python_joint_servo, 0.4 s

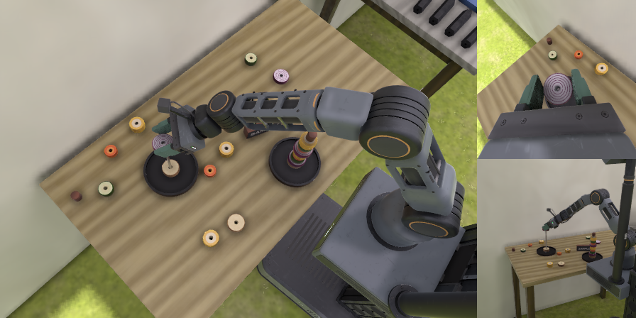R joints -16 36 92 88 26 73, 641 256 219, 55 62 -56, 75 -66 0, 49. Torso joints 505. Base. Camera 332 453 1000, 17 -33 -93, -78 -62 8
arm.servo_j([-0.285, 0.620, 1.612, 1.534, 0.457, 1.269])
arm.gripper.move(0.049)
torso.move(0.505)
base.move(0.000, 0.000, 0.000)

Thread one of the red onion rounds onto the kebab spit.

arm.servo_j([-0.287, 0.669, 1.618, 1.637, 0.455, 1.155])
arm.gripper.move(0.046)
